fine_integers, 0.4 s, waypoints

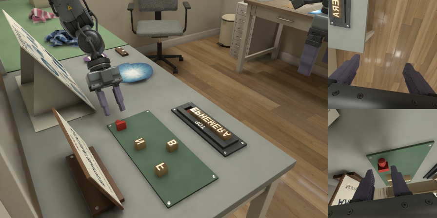R 136 -459 857, 62 -2 -79, 4 100 0, 37. L 462 -38 1025, 0 0 -100, 0 100 0, 94. Camera 738 -671 1305, -68 44 -58, 55 84 0
13556,-45874,85721,519,24745,-141,3670,46178,-3758,102542,0,31416,-1,9400

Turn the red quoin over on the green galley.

15299,-45765,83523,521,24752,-146,3670,46181,-3747,102547,-1,31416,-1,9400
